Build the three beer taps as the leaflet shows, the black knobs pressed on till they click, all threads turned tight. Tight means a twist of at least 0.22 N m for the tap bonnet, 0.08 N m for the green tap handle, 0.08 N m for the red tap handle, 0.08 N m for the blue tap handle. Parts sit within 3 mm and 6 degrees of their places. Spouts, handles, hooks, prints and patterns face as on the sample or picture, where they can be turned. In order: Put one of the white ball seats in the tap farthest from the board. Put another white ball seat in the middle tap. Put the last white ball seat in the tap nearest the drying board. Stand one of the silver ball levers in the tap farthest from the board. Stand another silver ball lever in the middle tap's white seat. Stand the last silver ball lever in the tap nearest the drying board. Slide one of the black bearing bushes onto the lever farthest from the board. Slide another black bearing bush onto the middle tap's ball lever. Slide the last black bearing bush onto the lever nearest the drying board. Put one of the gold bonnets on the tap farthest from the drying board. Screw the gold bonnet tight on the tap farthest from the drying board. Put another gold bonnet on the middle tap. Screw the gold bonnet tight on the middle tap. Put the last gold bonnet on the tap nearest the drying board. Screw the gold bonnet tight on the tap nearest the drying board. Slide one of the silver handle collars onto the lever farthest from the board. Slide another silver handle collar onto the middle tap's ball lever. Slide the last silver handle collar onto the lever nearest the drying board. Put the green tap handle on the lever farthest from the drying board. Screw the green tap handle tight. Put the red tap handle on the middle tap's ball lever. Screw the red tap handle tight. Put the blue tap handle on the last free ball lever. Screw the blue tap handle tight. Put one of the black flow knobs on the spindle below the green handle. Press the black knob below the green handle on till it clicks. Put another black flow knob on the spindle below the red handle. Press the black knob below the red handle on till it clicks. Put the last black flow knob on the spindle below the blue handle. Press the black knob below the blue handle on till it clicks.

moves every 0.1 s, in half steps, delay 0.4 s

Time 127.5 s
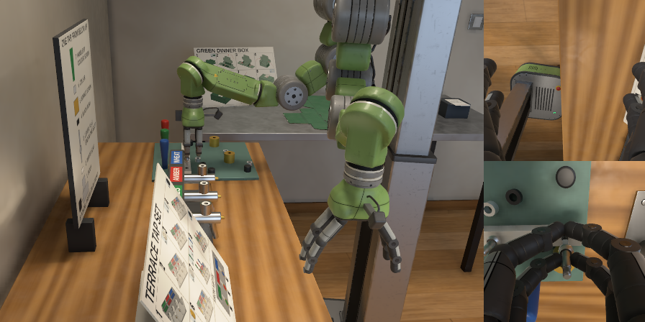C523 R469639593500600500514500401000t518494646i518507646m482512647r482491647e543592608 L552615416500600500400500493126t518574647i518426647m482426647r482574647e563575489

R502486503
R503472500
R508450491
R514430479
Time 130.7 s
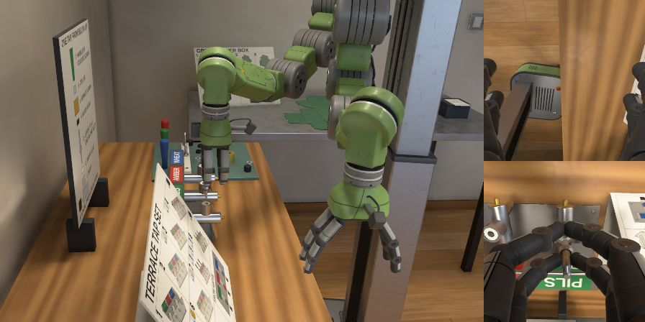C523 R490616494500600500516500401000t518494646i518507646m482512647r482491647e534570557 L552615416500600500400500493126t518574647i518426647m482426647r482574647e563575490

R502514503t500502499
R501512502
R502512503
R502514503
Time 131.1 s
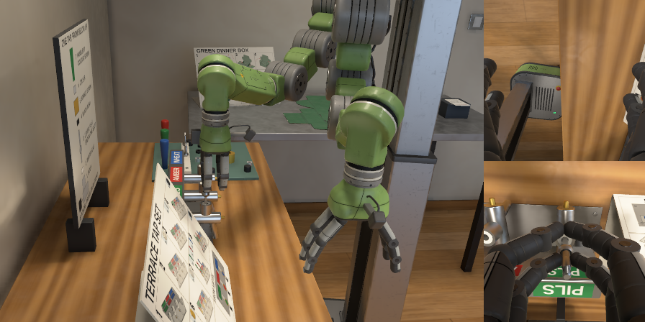C523 R490621495500600500518500402000t518493646i518507646m482512647r482491647e534572557 L552615416500600500400500493126t518574647i518426647m482426647r482574647e563575490

R502514503
R501506502
hold
hold
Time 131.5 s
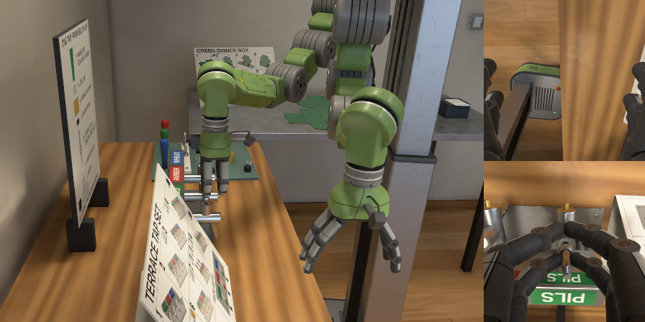C523 R490625495500600500518500402000t518493646i518507646m482512647r482491647e534573558 L552615416500600500400500493126t518574647i518426647m482426647r482574647e563575490

Rr500506498
R502500503t500499500i500501499m500497498r500502498
Rt500492500i500508500m500503499r500495499
Rt500487501i500513501m500507500r500490500
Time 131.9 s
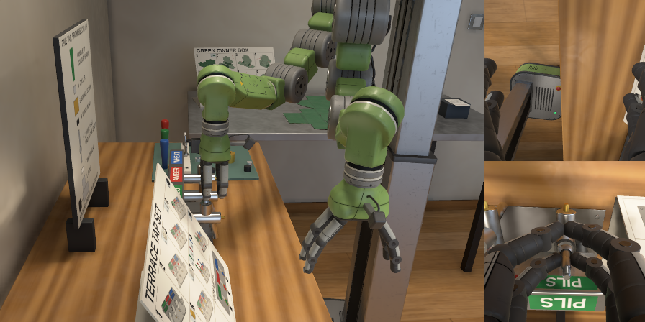C523 R490625495499600500518500402000t518493646i518507646m482512647r482491647e534573558 L552615416500600500400500493126t518574647i518426647m482426647r482574647e563575490

Rm500508500r500490500
hold
Rm500503500r500497500
hold
R504496502
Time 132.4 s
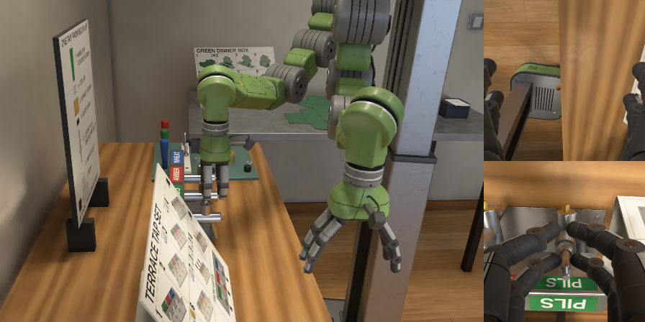C523 R490625495500600500518500402015t518484646i518515646m482516646r482485646e534574558 L552615416500600500400500493126t518574647i518426647m482426647r482574647e563575490

R502484503
R501468502
R501440502
R502416503
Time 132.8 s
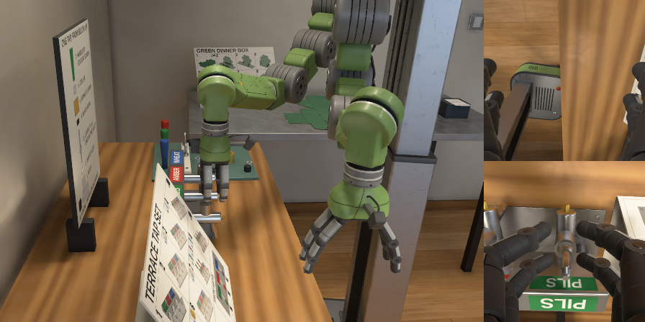C523 R490625495500600500518500402023t518480647i518520647m482520646r482480646e534574558 L552615416500600500400500493126t518574647i518426647m482426647r482574647e563575490

R502408509
R499414518
R495442542
R488476568
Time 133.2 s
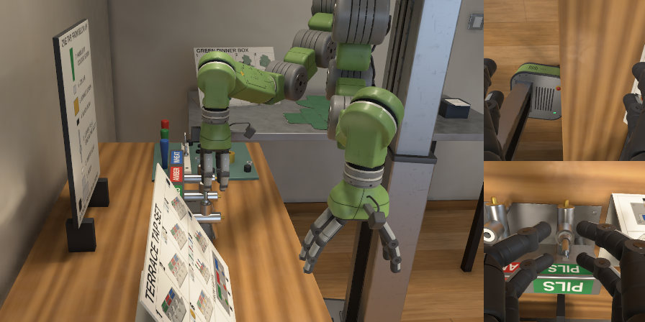C523 R490613495499600499518500402023t518480647i518520647m482520646r482480646e533570557 L552615416500600500400500493126t518574647i518426647m482426647r482574647e563575490

R483508595
R480526613
R479534621502502499500
R477534623
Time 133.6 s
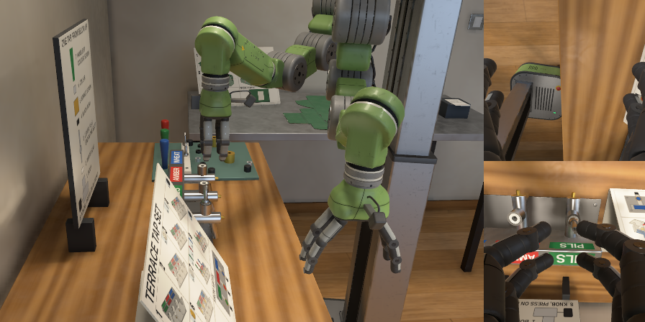C523 R488601505499600499518499402023t518480647i518520647m482520646r482480646e533566561 L552615416500600500400500493126t518574647i518426647m482426647r482574647e563575490

R479536621
R479536621
R477536623
R477536623503502500500
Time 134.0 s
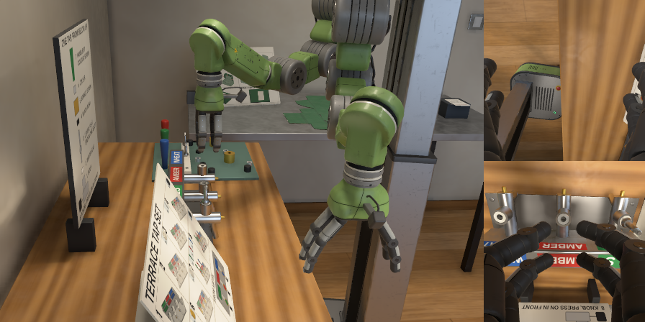C523 R483608531499600498517499401023t518480647i518520647m482520646r482480646e536573578 L552615417500600500400500493126t518574647i518426647m482426647r482574647e563575489

R477536623
R477536623
R479536621502502499500
R479534621
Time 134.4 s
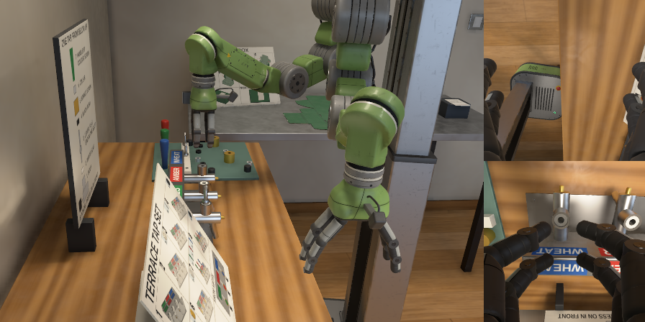C523 R478615554499600499516499401023t518480647i518520647m482520646r482480646e540580593 L552615416500600500400500493126t518574647i518426647m482426647r482574647e563575489

R477534620
R477534620
R477534620
R479532616501502502500
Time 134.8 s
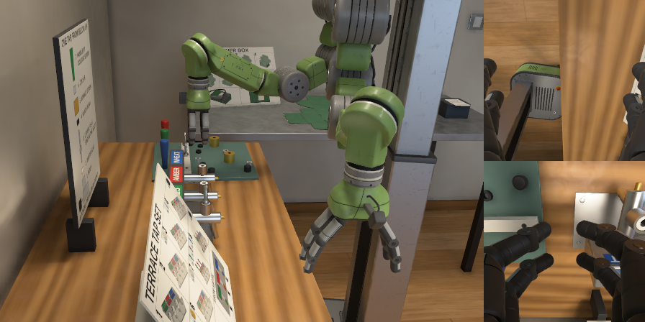C523 R473622580500600499515499401023t518480647i518520647m482520646r482480646e542585604 L552615416500600500400500493126t518574647i518426647m482426647r482574647e563575489

R483530600
R486530580
R492528547
R498526520
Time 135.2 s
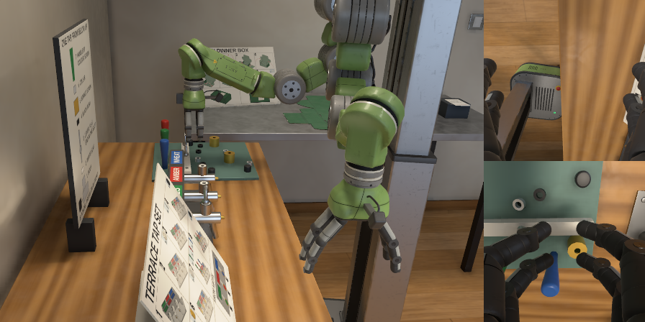C523 R467631609500600499514499401023t518480647i518520647m482520646r482480646e542589612 L552615416500600500400500493126t518574647i518426647m482426647r482574647e563575489

R501514504
Re507456499
hold
R502500503
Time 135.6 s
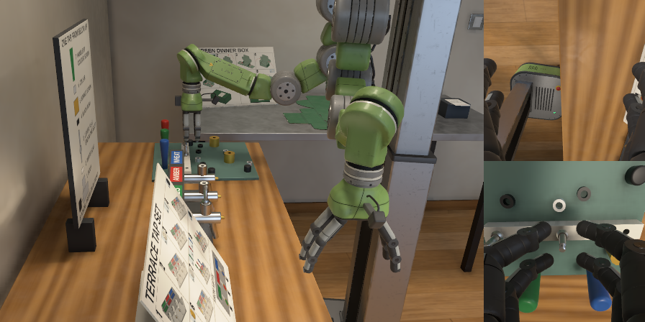C523 R466637618500600499514499401023t518480647i518520647m482520646r482480646e541591615 L552615416500600500400500493126t518574647i518426647m482426647r482574647e563575489

R502502503
R501510502
R501520502
R501528502
